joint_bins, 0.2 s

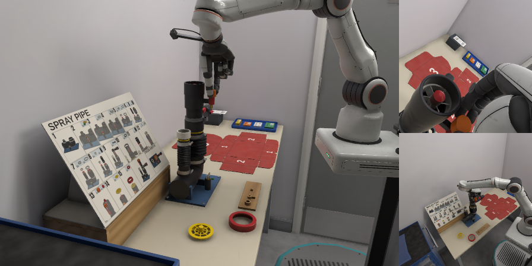R joints -23 26 76 -77 123 76, 614 87 374, -4 -5 -100, -10 -99 6, 20, tips 22 45 176, 33 86 178, 9 87 177, -14 61 80, -31 59 72. Torso joints 568. Base. Camera 526 1194 586, 11 -94 -32, -99 -12 1

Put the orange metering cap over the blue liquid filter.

128 128 129 129 126 130 11 128 128 128 128 128 128 128 128 128 128 128 128 128 128 128 128 128 128 128
